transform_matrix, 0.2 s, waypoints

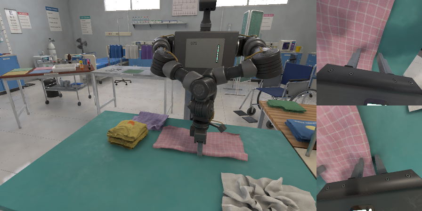R 565 0 802, -5 5 -100, 100 -8 -5, 32. L 381 16 803, 3 -4 -100, -100 8 -3, 48. Base. Camera 1242 -55 1277, -91 -18 -37, -19 98 0
right matrix: 0.081 0.996 -0.049 0.565 0.996 -0.078 0.053 0.000 0.049 -0.054 -0.997 0.802; gripper: 0.032
left matrix: -0.078 -0.997 0.027 0.381 -0.996 0.077 -0.045 0.016 0.043 -0.031 -0.999 0.803; gripper: 0.048
base: 0.000 0.000 0.000

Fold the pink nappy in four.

right matrix: 0.081 0.996 -0.050 0.564 0.996 -0.078 0.053 0.000 0.049 -0.054 -0.997 0.800
left matrix: -0.079 -0.996 0.027 0.381 -0.996 0.078 -0.040 0.016 0.038 -0.030 -0.999 0.801
